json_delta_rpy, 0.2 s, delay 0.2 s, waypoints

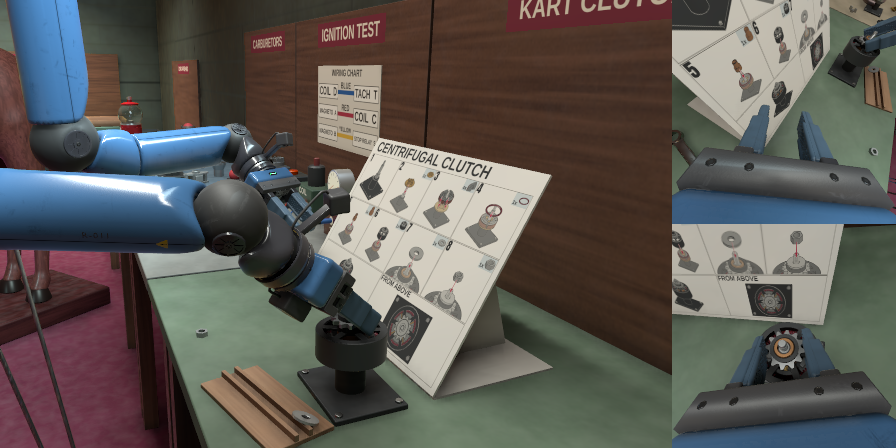R 573 132 948, 40 64 -66, 85 -53 0, 47. L 392 435 971, 75 -33 -57, -40 -92 0, 39. Base. Camera 744 -508 1234, -28 93 -25, 96 30 2

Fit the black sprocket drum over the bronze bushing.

{"right": {"position": {"x": -0.2, "y": -0.2, "z": 0.5}, "rotation": {"roll": -0.1, "pitch": 0.1, "yaw": 0.1}, "grip": 0.66}, "left": {"position": {"x": 0.6, "y": 1.0, "z": -0.9}, "rotation": {"roll": 0.0, "pitch": -0.2, "yaw": -0.3}}, "base": {"forward": -0.2, "left": 0.4, "turn_left": 0.0}}
